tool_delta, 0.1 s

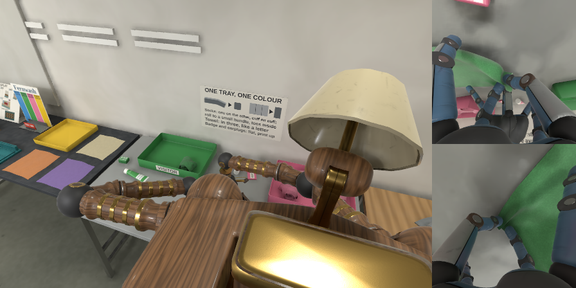R 44 1087 947, 0 100 0, -70 0 -71, 14, tips 0 -17 179, 143 0 161, 0 16 179, -146 0 158. L -41 1021 834, 26 90 34, -96 29 -3, 1, tips 0 10 179, 115 0 177, -1 -11 180, -116 0 177. Base. Camera 1908, 0 60 80, 100 1 0

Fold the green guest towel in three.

R501501503500500500493t500504500i503500497m500495500r501500500 L500500500500500500499t500484490i500500500m500525484r500500500 B500500500
